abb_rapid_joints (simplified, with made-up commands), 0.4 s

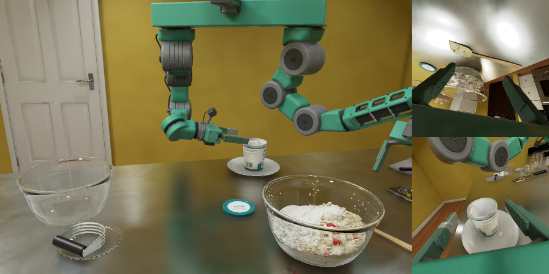R joints -19 -58 38 119 128 -130 143, 84 39 141, -51 83 -20, 85 53 0, 104. L joints 61 -34 84 67 147 160 28, 305 513 142, 43 -33 -84, 62 79 0, 104. Torso joints 416. Base. Camera 1222 274 488, -91 -29 -29, -31 95 0
T_ROB_R: MoveAbsJ [-19.4,-58.3,38.4,118.7,127.6,-130.4,143.4], v10, fine, tool0;
T_ROB_R: g_MoveTo 103.7;
T_ROB_L: MoveAbsJ [60.6,-33.9,84.0,66.7,146.6,159.6,28.3], v10, fine, tool0;
T_ROB_L: g_MoveTo 104.0;
Set_torso [416.1];
Set_base [0.0,0.0,0.0];

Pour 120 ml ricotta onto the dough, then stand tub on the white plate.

T_ROB_R: MoveAbsJ [-18.7,-58.6,39.3,118.9,129.1,-132.0,145.3], v20, fine, tool0;
Set_base [0.1,-0.2,0.0];
